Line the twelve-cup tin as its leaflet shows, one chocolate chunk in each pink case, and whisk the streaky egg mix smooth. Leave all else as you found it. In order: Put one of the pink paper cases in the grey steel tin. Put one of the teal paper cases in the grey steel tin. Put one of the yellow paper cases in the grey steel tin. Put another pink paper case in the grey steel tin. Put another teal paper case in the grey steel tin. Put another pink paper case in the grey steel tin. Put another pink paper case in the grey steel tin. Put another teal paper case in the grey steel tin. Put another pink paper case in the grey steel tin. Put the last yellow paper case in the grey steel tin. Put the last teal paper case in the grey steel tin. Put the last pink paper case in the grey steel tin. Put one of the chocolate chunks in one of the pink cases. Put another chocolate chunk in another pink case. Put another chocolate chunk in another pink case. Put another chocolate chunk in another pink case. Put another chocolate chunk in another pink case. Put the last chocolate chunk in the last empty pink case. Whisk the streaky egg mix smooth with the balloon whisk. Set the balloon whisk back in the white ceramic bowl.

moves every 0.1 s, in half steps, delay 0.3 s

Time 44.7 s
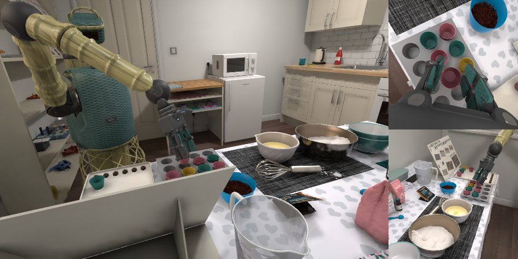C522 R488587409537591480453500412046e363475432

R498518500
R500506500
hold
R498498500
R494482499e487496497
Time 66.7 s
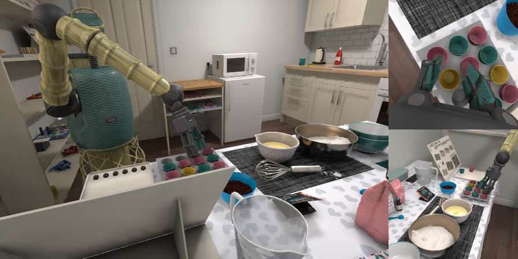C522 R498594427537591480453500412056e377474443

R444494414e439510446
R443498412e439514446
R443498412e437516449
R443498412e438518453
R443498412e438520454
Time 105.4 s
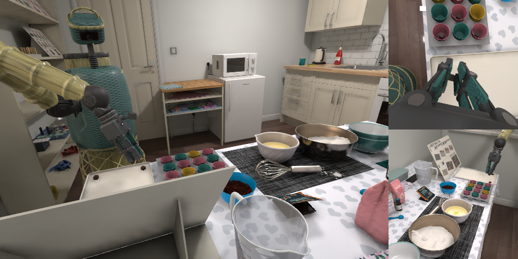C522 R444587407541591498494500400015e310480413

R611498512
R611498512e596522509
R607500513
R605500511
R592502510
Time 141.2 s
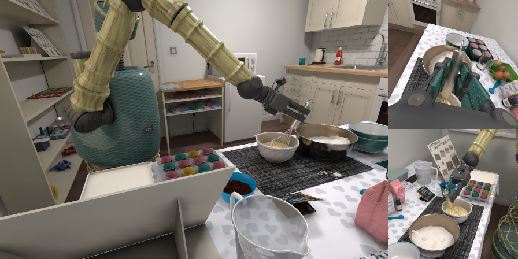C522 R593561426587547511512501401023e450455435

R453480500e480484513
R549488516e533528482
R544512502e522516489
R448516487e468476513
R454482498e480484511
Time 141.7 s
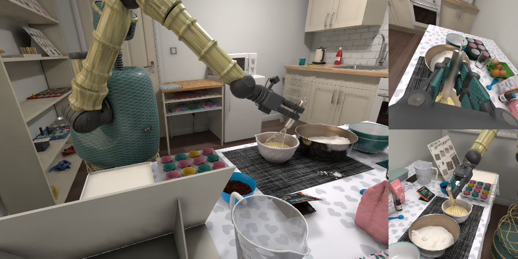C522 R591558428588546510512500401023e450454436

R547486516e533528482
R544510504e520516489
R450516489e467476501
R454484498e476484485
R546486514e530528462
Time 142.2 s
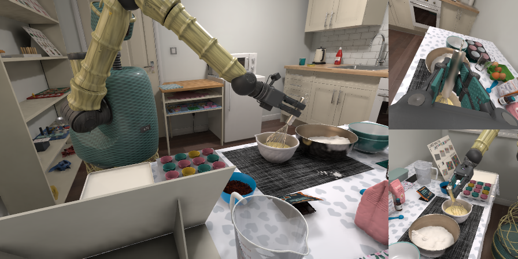C522 R596558429588547510512499401023e453457434

R544512502e518518481
R446514490e465476510
R453482500e479484509
R548486514e535528484
R546512504e523516491
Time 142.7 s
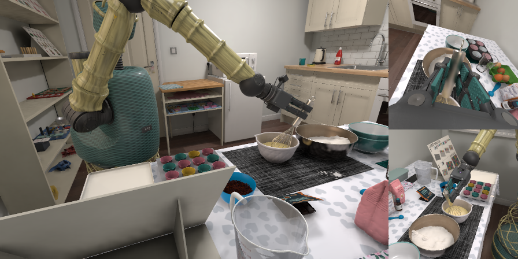C522 R599562428587549510511500401023e453458430

R448514489e468474513
R452482498e480484511
R546488514e533528484
R544512504e521518491
R448516489e468476511
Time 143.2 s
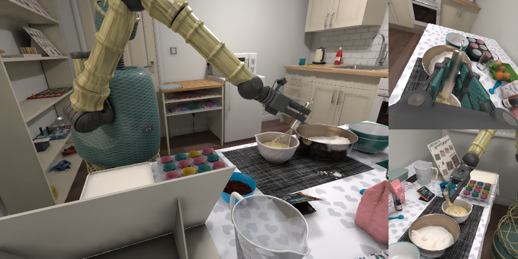C522 R594561426587547511512501401023e450455432

R454482498e479484509
R548486514e536528486
R544512504e523516491
R448516489e468474511
R454482498e479484509
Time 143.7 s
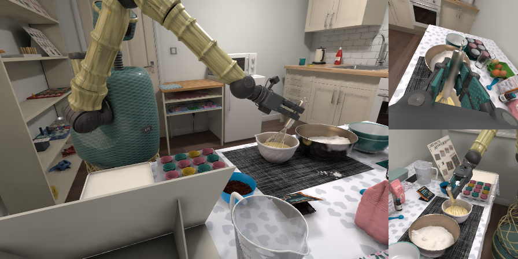C522 R591558427588546511512500401023e449455432

R548486514e534528486
R548512505e524520490
R459516491e474480510
R436484496e470474513
R494484508e501500496
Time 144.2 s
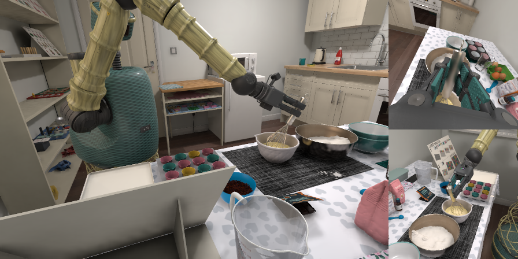C522 R596558429588547510512500401023e452457431

R536486504e504506483
R522462497e481494471
R496418499500500500500e456484452
R495410497499500504500
R508436492500498510500
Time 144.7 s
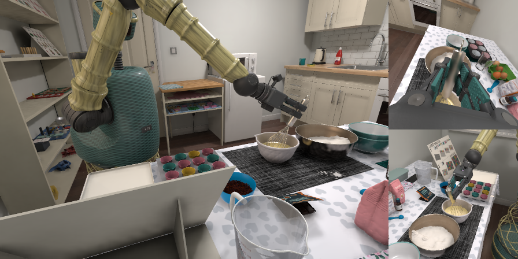C522 R595559428587548510511500401023e450455431

R511458483500498516500
R510486471499498525500
R510510463499498533500
R510528455498498535500
R507532457498498537500
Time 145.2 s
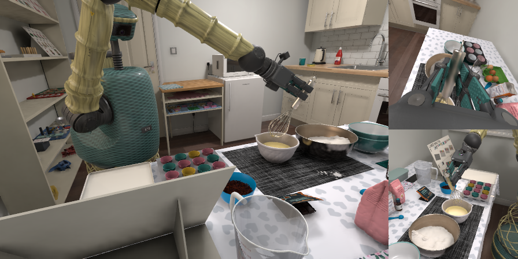C522 R596540425584554510511500401023e439456409

R504534462498500537500
R503538460496500538500
R501540459496498538500
R497542462496498538500
R495546460496500538500
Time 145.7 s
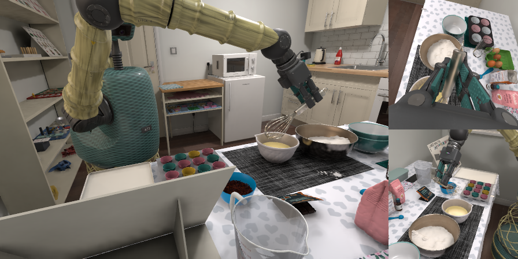C522 R597546413561579509512502401023e447475385

R493548461496500538500
R492554465496500538500
R493562471496500538500
R498572482496500536500e568562530
R501578494495500534500e571568533
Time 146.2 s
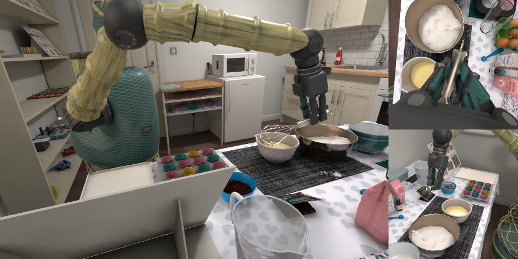C522 R596558401529595508512504401023e460487386

R502570498494500530500e559562536
R502554502495498522500e548552530
R501536504497500515500
R500522502498500509500
R500510502
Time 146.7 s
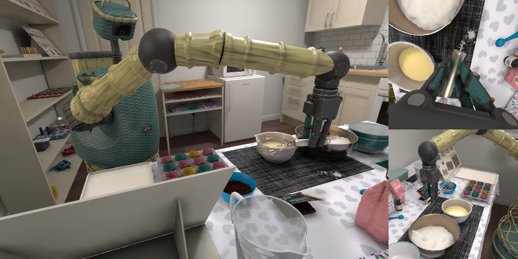C522 R595577396497600505511506401023e477504393

R500502502
hold
hold
hold
hold
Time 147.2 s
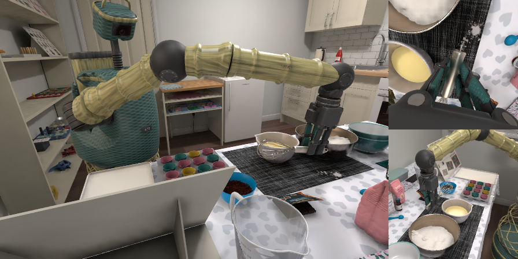C522 R595583397489599504511505401023e482510396

hold
R500498498
R499498496
hold
R500500502500500502500
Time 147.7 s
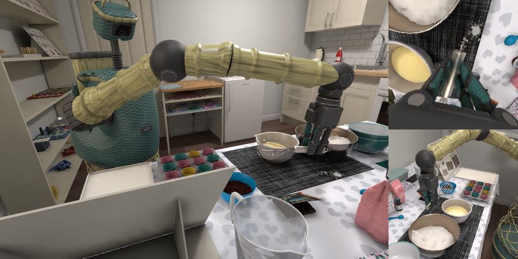C522 R595583397489599504511505401023e482510396

hold
R500508502
R498526500500500498500
R498548500
R500568498501500496500
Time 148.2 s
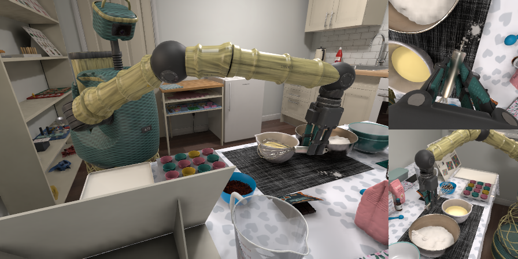C522 R595583397488599504511505401023e482510396

R500572500
R500554500
R500532502
hold
R498502500
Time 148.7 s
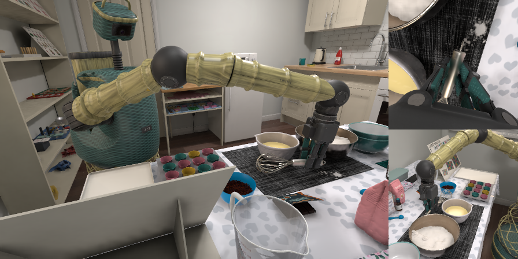C522 R595597396491599504511506401023e483514394

hold
hold
R500500500500500500519
hold
hold
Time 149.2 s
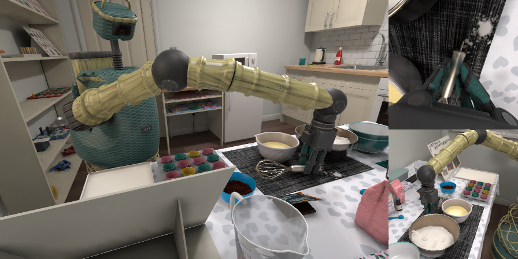C522 R595602397491599504511505401023e483516393

hold
R500492500
R500476500e495494497
R500454500e494484499
R500430500e491472506
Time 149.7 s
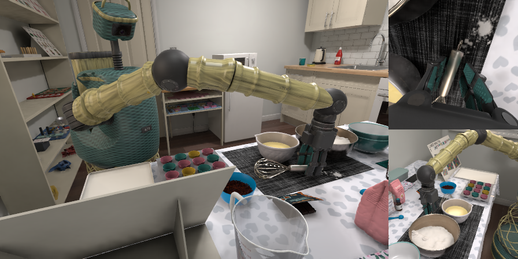C522 R595602396491599504511505401042e483516393

R500412502e491466512
R500402502e489466515
R500400502500500500540e492466518
R500404500500500500540e494468520
R500418500500500500540e498478517
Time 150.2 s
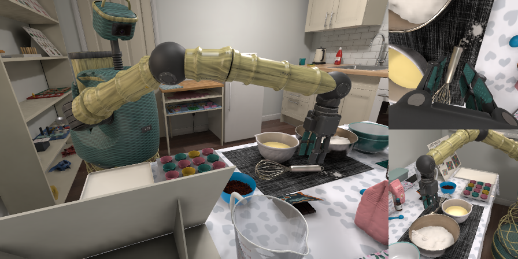C522 R595587396491600504511505401042e481510394

R500440500500500500537e499486513
R500466500e502492510
R500486500e503496505
Re502500502
R500500500
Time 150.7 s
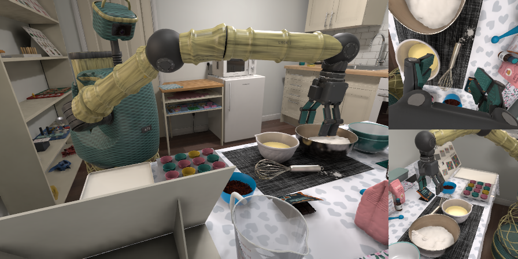C522 R595564396492600504511505401097e479502399

hold
hold
hold
hold
hold
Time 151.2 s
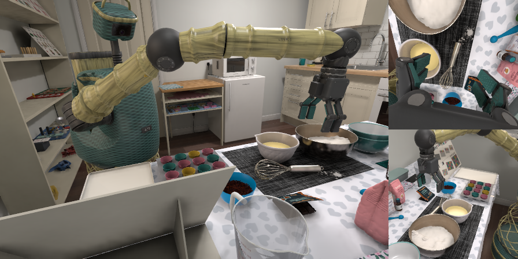C522 R595562396491600504511505401100e480502399

hold
hold
hold
hold
hold
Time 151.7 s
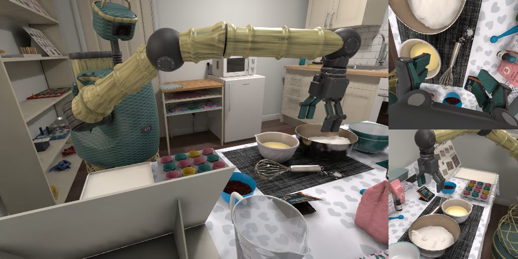C522 R595562396491600504511505401100e480502399

hold
hold
hold
hold
hold
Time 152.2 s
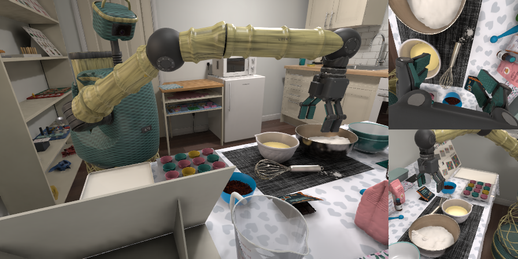C522 R595562396491600504511505401100e480502399

hold
hold
hold
hold
hold
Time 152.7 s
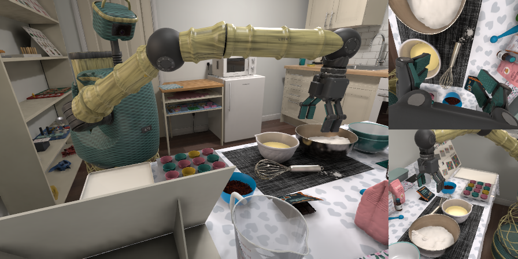C522 R595562396491600504511505401100e480502399

done
